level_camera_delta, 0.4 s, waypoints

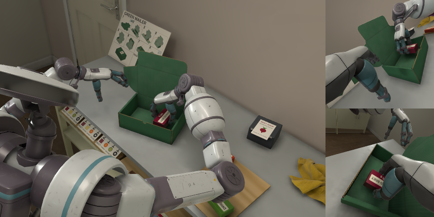R 22 992 1145, -1 100 -1, -88 0 47, 53, tips 22 19 153, 30 92 155, 6 93 154. L -222 920 1254, 38 91 15, -85 41 -34, 119, tips 21 14 152, 29 -128 154, 6 -130 154. Base. Camera 1059, 1 63 77, 100 -2 0

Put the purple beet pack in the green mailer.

R499535500501499500485t500513498i500491499m500499500 L500500500t501500500i500498500m500500500 B500500500
